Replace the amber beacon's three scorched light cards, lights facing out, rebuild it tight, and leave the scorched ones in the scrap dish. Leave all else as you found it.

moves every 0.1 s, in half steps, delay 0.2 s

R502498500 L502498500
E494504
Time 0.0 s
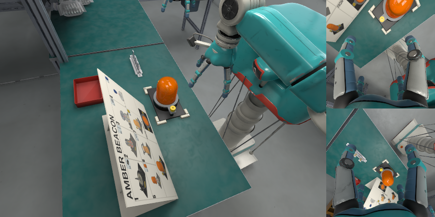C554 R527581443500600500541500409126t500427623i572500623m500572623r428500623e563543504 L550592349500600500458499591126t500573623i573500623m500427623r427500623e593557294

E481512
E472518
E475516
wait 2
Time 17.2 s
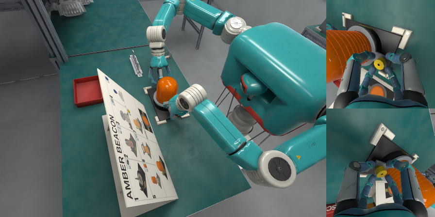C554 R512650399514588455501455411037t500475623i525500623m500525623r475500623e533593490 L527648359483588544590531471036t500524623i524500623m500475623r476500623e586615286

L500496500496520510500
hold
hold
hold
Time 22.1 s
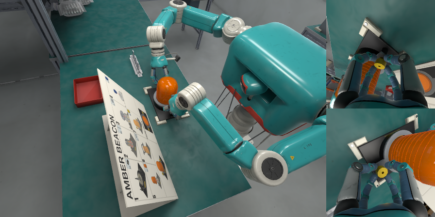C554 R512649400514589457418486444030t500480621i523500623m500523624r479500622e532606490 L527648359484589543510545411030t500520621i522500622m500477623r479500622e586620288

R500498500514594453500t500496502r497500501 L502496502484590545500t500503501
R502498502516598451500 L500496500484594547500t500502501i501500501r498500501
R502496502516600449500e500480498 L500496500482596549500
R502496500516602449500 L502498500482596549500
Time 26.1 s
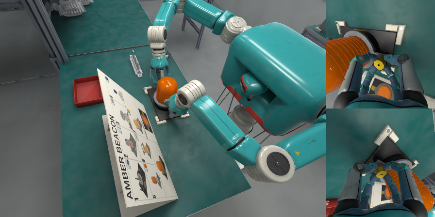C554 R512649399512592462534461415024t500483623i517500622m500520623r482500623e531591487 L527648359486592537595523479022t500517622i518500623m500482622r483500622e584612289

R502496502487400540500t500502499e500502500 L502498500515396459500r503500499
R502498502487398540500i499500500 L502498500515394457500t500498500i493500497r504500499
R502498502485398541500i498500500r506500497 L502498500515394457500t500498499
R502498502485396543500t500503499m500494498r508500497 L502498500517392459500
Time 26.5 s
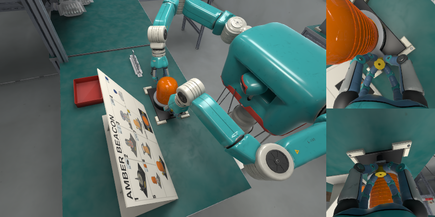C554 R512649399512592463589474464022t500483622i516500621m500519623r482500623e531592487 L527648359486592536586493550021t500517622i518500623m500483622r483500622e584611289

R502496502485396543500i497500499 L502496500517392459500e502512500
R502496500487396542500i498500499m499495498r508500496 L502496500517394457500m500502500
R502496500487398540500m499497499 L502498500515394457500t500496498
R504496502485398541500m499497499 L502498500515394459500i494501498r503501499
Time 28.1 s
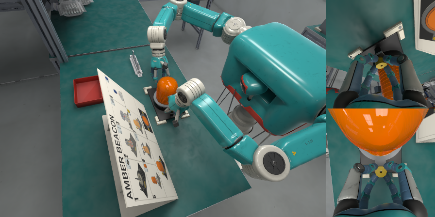C554 R512649399512592463405522523021t500483622i519500623m500517623r485500621e530600487 L527647359486592536429516431020t500516621i516500622m500482623r481500623e584615290

R502498500487398542500i493498496m500498499r502498500 L502498502517394459500t500499499i498502499m499503499r508501496
R502498500487400538500i492498497m500497499r502498500 L502498500515398459500t500498499i497502499m499504498r508501497
R502498502489414532500i492498496r502498500 L502498502513414466500i497501499m499506498r507501497
R502498502491434526500i491498496r503498499 L502498500509432474500i497501498m499506497r507501497
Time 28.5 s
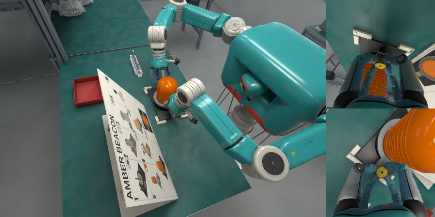C554 R512649399512592463414491451020t500485621i519500623m500518623r484500622e530603487 L527647359486592536504537407022t500516621i517500623m500481623r483500622e584616291

R502498500495462516500t500502500i491498496m501496498r503498499 L502498500506462486500i497501498m499506497r506501497
Ri492499497m501495498r503499499 Li497501499m499507497r505501498
Rt500501500i492499496m501495497r503499499 Li497501499m499506497r505501498
Ri492499497m501495498r503499499 L502498500500500500500i497501499m499507497r505501499
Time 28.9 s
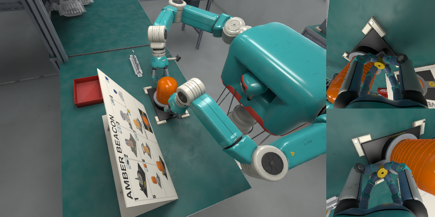C554 R512649399512592464435479427020t500485622i518500623m500519623r484500622e530604487 L527648359486592536537539416021t500516621i517500622m500481623r483500621e584616291

Ri492499497m501495498r503499499 Li497501499m499507497r505501499
Ri494499497m501496498r502499499 Lt500499500i497501499m499505498r504501499
R500498502496504498500t500501500i498500499m500499499r501500500 L502498500504504502500i499500500m500502499r501500499
R500498502494508494500t500499500i501500500m500501500r499500500 L502498500506508506500t500501500i501500500m500499500r499500500
R502498502494512492500t500498500i502500500m500502500r498500500 L502498500506512508500t500502500i502500500m500498500r498500500
R502498502494516490500t500496500i503500500m500503500r496500500e506494510 L500498500504516510500t500504500i504500500m500497500r497500500e506518496
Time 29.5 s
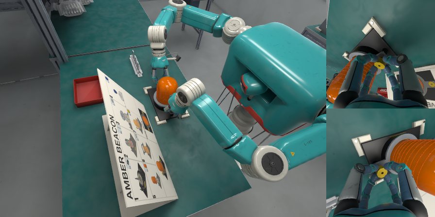C554 R512649399512592462433479429021t500485622i519500623m500519623r484500622e531604488 L527647359486591538535541416022t500516621i517500623m500480623r483500622e584617290

R502498500495528484500t500495500i504500500m500504500r495500500 L500498500503528516500t500504500i504500500m500497500r497500500
R500498500499544478500t500494501i504500500m500504500r494500501 L502498502499544524500i504500500m500497500r498500500
R500498502507564468500t500495501 L502498500493564532500t500503501i504500500r497500501
R502496502513582460500 L502496500487582540500t500503501r497500501
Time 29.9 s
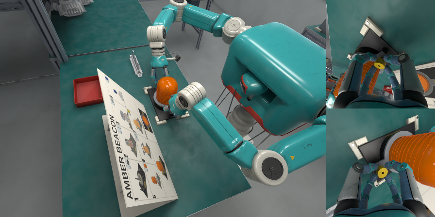C554 R512649399514589457420484442029t500480622i523500623m500522623r480500622e532603490 L526648359484589543516545412029t500520621i520500623m500477623r480500622e586620288

R502496500514592453500r498500500 L502496500484590545500t500504501i503500500r497500501
R502498500514598451500t500499500 L502496502482594547500t500503501
R500498500516602449500r499500500 L500498502482596549500r498500501
R502496500516602449500e500482498 L500498500484596549500
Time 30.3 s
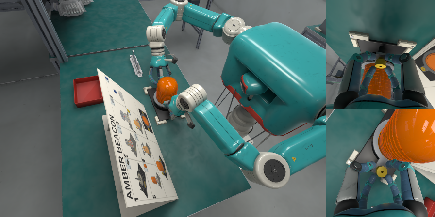C554 R512649399515588456401516499035t500476623i525500623m500524623r476500623e532602490 L527648359484588544451531419035t500523622i524500623m500475624r477500623e586618287

R502496500516600449500 L502498500484596547500
R502496502516600449500 L502496500482596547500
R502498502516600449500 L502496500482596549500
R502498500516602449500 L500496500482596549500
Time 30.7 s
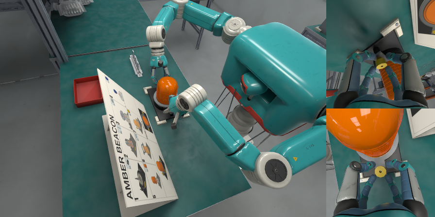C554 R512649399515588455439544566035t500476623i525500623m500525623r476500623e532599490 L527648359484588544404497471036t500525623i525500623m500475624r476500623e586617287

R502498500518602449500 L502498502482596547500
R500496502516602449500 L502498502482596547500
R500498502516602449500e502484500 L502498500484596547500e500504500
R502496500516600449500 L502496500484596547500
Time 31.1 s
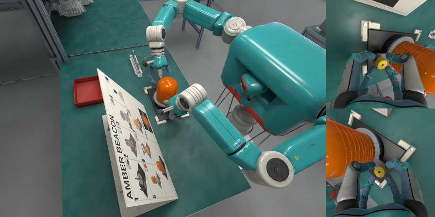C554 R512649399515588455518542589035t500476623i525500623m500525623r476500623e533597490 L527648359484589544416464541036t500525623i525500623m500475624r476500623e586616286

R502496500516600449500 L502498500484596549500
R502498500516600449500 L500496502482596549500
R502498500518600449500 L502498502482596547500
R502496500518600449500 L502496500482596547500
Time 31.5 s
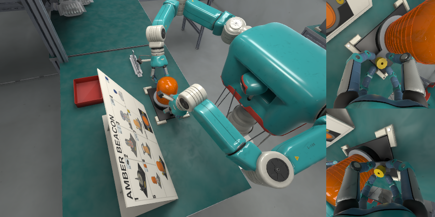C554 R512649400514588455585513551035t500476623i525500623m500525623r476500623e533594490 L527648359483588544479453586036t500525623i525500623m500475624r476500623e586616286

R502498502516602449500 L500498498484596547500
R502496502516602449500e502482498 L500496500484596547500
R502498502516600449500 L502498502482596549500
R500496500516600451500 L502496502482596549500
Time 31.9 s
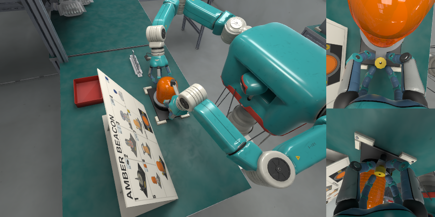C554 R512649400514588455594474479035t500476623i525500623m500525623r476500623e533592490 L526648359484588544555471578036t500525623i525500623m500475624r476500623e586615286

R502498500518602449500 L502498500482596547500e500506500
R502498500516598449500 L500496500484596547500
R502496500513584458500 L502498500484596547500
R500496502511564470500 L500496500484592547500
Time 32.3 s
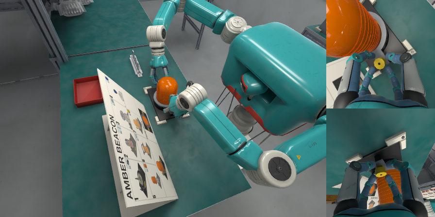C554 R512649399514588455541454421035t500476623i525500623m500525623r476500623e533590489 L527648359484588544597506523036t500525623i525500623m500475624r476500623e586615286

R502496500505534484500 L502496502485580541500
R502498500502512494500 L502496500487564530500
L502498500493536518500
hold
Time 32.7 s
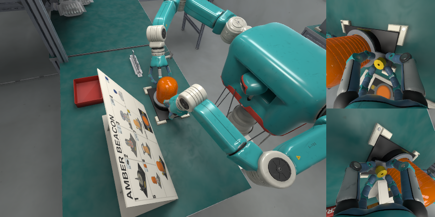C554 R512649399514588455499455411035t500476623i525500623m500525623r476500623e533589489 L527648359484588544585536461036t500525623i525500623m500475624r476500623e586614286

hold
hold
R502498500502494504500t500503500i496500500m500496500r503500500 L502496502498494496500t500496500i497500500m500505499r505500499
R502496500504488508500t500504500i495500500m500495500r504500500 L502496502496488492500i496500500m500506499r506500499
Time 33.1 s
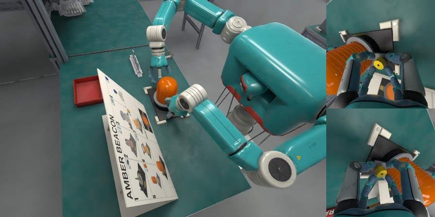C554 R512649399514588455498455411035t500476623i525500623m500525623r476500623e533589489 L527648359483588544578539452036t500525623i525500623m500475624r476500623e586615286

R502496500504482510500i495500500m500495500r504500500 L500496502496482488500t500495500i496500500m500506500r505500500
R502496500504476514500t500504500i495500500m500496500r504500500 L500498502496476486500t500496500i496500500m500504500r504500500
R502498500503462520500t500501500i497500499m500496499r503500499 L502498502499462480500t500499500i499500500m500501500r501500500
R502496500499444526500t500503499i494500498m500493497r506500498e496496492 L502496502501444474500t500496498i493500497m500507497r506500497
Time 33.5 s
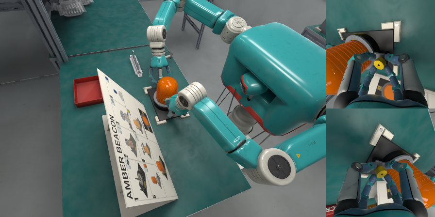C554 R512649399513590459510458410028t500480623i520500623m500521624r479500623e532589487 L526648359485590540585532459026t500520623i521500623m500480623r480500623e584612288

R502498500493424532500i495500498m500493497 L502496500507422468500t500496498m500507497r507500497
R502496502489408538500t500504499i494500498m500491497r506500498 L502496500513406464500i494500498m500507497
R502496502487400540500 L502496500515396459500
R502498502487398540500i496500498m500492497 L502496500515394457500i494500498
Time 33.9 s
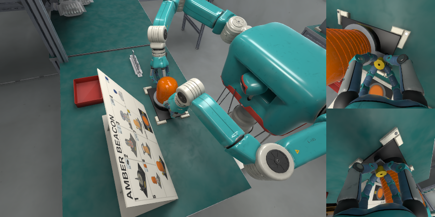C554 R512649399512592462557463427024t500482622i517500622m500520623r482500622e531589486 L526648359486592537599513504021t500517622i519500622m500482623r483500622e584611289

R500496502485398541500i497500499r507500497 L502496500517394459500i493500497
R500496500485398543500 L502498500517394459500m500504499
R502496500485398543500i499500500m499494498e500504500 L502498500517394457500t500499499i495500498m500501500r502500499e500510502
R502498500485396543500i498500500m499495498 L502498500515394457500t500498499
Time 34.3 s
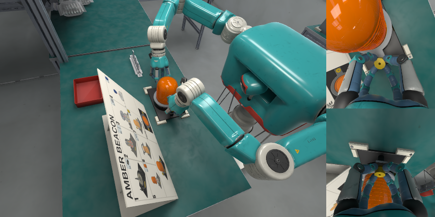C554 R512649400512592462598483491021t500483622i515500621m500518623r480500623e531592487 L527647359486592537567481572020t500517622i519500623m500484621r484500622e584611289

R502498500485396541500m499496499 L502498500515394457500
R502498500487398540500i497500499m499497499 L502498502515394459500i496500499
R502498500487398540500m499497499 L500498500517392459500
R502498502485398541500t500503498m498498499r509500496 L502498500517392459500t500496499i498501500m501500501r502501500
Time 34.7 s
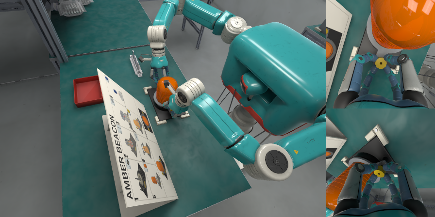C554 R512649399512592462577515562021t500482623i516500622m500516622r480500623e531593487 L527647359487592536489462592022t500519623i518500622m500484622r484500622e584612290

R502498502485398541500m498498499r508499496e500506504 L502498500517394457500
R502498502485398543500i497499499m498499500r507499497 L502498500515394457500t500495498i498501499m501502500r504501499
R502498502485398543500t500505498i496499499m499499501r506499498 L502498500515394459500t500494498i497501499m500503499r505501498e498510504
R502498502485398541500i497499499m499500501r504499499 L502498500515394459500i497501499r506501497
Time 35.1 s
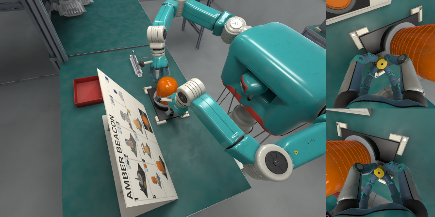C554 R512649399513592463507537593022t500481623i517500622m500516622r483500622e531595487 L527647359487592537419469549023t500519623i517500622m500483623r482500623e584613290

R502496502487398540500t500505498i496499498m499499500r504499499 L502496500517394457500t500495498i497502499r507502497
R502498502487398540500i495498498m499498500r504498499e500502502 L502496500517394457500i498502499r507502496
R502498502485396543500t500506497i494498497m499498499r503498499 L502498500517394457500i498502499r507502496
R502496500485398541500i493498496r502498499 L502498500515394459500i499502499r507502496
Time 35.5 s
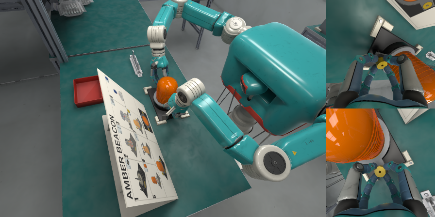C554 R512649399512592463433535565023t500481623i518500623m500517623r485500621e531597487 L527647359486592537404497473020t500517622i516500622m500483623r481500623e584614290

R502498500487398540500t500505498i493498496r502498499 L502498500515394457500t500497499i498502500m499503499r508502497
R502498502487398542500i492498496r501498500 L502496500515394457500i498501499m499504498r508501496
R502496502485398543500t500503499i492498497r501498500 L502498500517394457500i498501499m499505498r509501496
R502496502487400538500i492498497r501498500 L502498500515398461500i498501499m499506497r508501496
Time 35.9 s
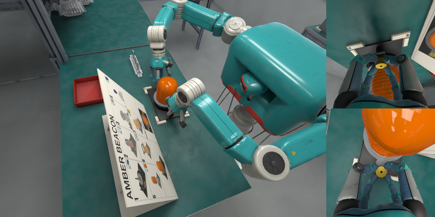C554 R512649399512592464401511496021t500483622i519500623m500517623r485500620e530600487 L526647359486592536454527415020t500516622i517500622m500482623r482500623e584615290

R502498500489414534500i492498496r502498500e500502500 L502498500513414466500i498501499m499506497r507501497
R502498500491434526500i491498496m501496499r502498500 L502498502511432474500i498501500m499507497r506501498
R502498502494462514500i491498496m501496499r502498500 L502498502506462486500i498501499m499508496r506501498
Ri492498496m501496498r503498499
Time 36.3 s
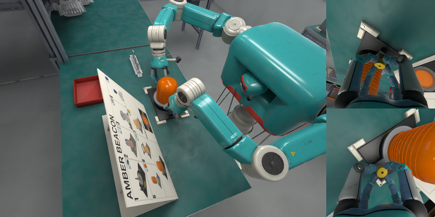C554 R512649399512592463426483435020t500484621i519500623m500518623r484500621e530601487 L526647359487592536526539412021t500515621i517500622m500481624r483500621e584616291

Ri492498497m501495498r503498499 Lm499508497
Rt500501500i492499497m501495498r503499499 L502498502502500500500t500499500m499507497
Ri492499497m501495498r502499499 Lm499507497r505500499
Ri494499497m501496498r502499499 Li498500499m499506497r504500499
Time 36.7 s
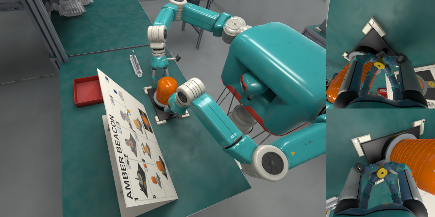C554 R512649399512592463434480428020t500484621i518500623m500518623r484500622e530601487 L527647359486592536537539416021t500515622i517500622m500481624r484500621e584616291

R502498502498504498500t500501500i498500499m500499500r501500500 L502498500502504502500t500499500i499500500m500502499r501500500
R502498502494508496500t500499500i501500500m500501500r499500500 L502498500504508506500t500501500i501500500m500499500r499500500
R502498502494512492500t500498500i502500500m500502500r498500500 L502498500506512510500t500502500i502500500m500498500r498500500
R500498502496518490500t500496500i503500500m500503500r496500500 L502498500506518512500t500504500i504500500m500497500r497500500
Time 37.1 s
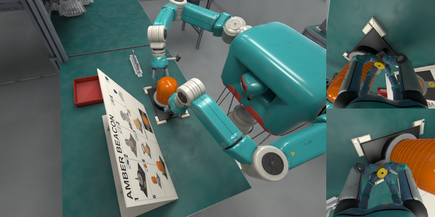C554 R512649399512592462433480429021t500484622i519500623m500519624r484500622e531601488 L527647359486592538536540416022t500516622i517500622m500480624r483500622e584617290

R500498502497530484500t500496500i504500500m500504500r496500500 L500498500503530516500t500504500i504500500m500496500r496500500
R502496502499544478500 L502496502499544522500r497500500
R502496500505564468500t500497501m500504500r497500501 L502498502493564532500t500504501i503500501r497500501
R502498500511582460500t500497501i502500500r497500501 L502498500487582540500t500504501i503500501r497500501
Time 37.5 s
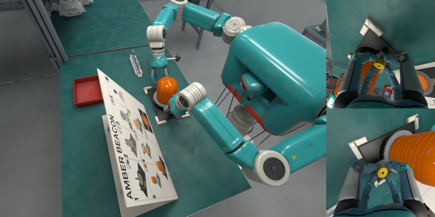C554 R512649400514589457419485443028t500480622i522500623m500522624r480500622e532601490 L526647359484589543516545412030t500520622i521500622m500477624r480500622e586618288

R500496500514590455500t500497501r497500501 L500498500484592547500m500500499r497500501
R500496500514592453500t500497501 L500496500482598549500
R500498502514594453500r498500501e500484500 L502496500482600549500i501500500e498498500
R502498502514594453500 L502496500482600551500t500501500r499500500
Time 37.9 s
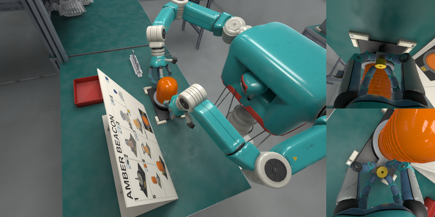C554 R512649399515588456401516499035t500477623i524500623m500525624r477500622e532600490 L527648359484588544450531419035t500524623i523500623m500476623r477500623e586617287

R502496500516594453500 L502496500482600551500
R502496500516594453500m500499500 L500496500482598551500
R502498500514594453500 L500498502482600549500
R502498500514592453500 L502498502482600549500
